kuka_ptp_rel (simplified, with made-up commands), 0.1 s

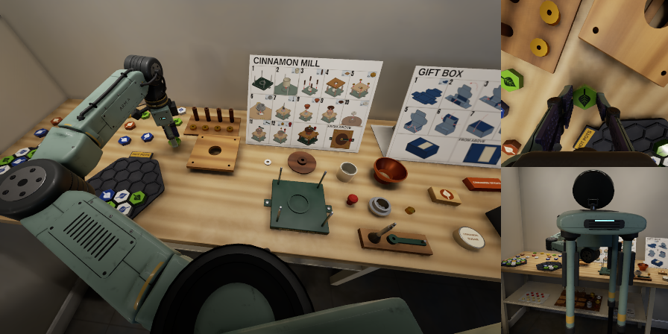R joints -58 93 85 82 -92 -95 54, 791 173 48, 1 0 -100, -98 -20 -1, 39. Torso joints 619. Base. Head -10 52. Camera 230 -13 542, 61 -11 -79, -17 -98 0

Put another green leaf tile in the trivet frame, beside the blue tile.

PTP_REL {A1 -2.56, A2 0.21, A3 -0.88, A4 1.42, A5 -0.26, A6 -0.73, A7 0.83}
GRIP(30.4)
